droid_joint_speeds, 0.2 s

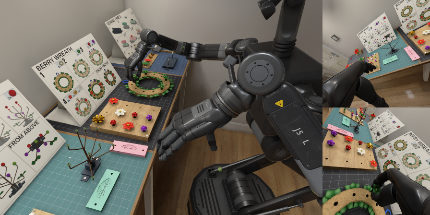R joints 65 51 -36 92 75 -79 -10, 573 -293 90, 0 0 -100, 80 60 0, 7, tips 15 34 124, 23 57 125, 6 56 124, -10 42 57, -22 41 51. L joints 101 77 -50 122 88 -100 43, 401 337 271, 0 0 -100, -100 0 0, 96, tips 15 12 123, 21 -106 124, 4 -106 125, -13 -107 122, -28 -104 102. Torso joints 195. Base. Camera 480 663 633, -4 -80 -61, -100 4 2

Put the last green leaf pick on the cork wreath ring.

[-0.08, 0.04, 0.01, -0.07, -0.01, 0.09, -0.08, 1.00, 0.000, 0.000, 0.000, 0.000, 0.000, 0.000, 0.000, 0.000, 0.000, 0.000, 0.000, 0.000, 0.000, 0.000, 0.000, 0.00, 0.00, 0.00, 0.00, 0.00, 0.00, 0.00, 0.00, 0.000, 0.000, 0.000, 0.000, 0.000, 0.000, 0.000, 0.000, 0.000, 0.000, 0.000, 0.000, 0.000, 0.000, 0.000, 0.000, 0.000, 0.000, 0.00]
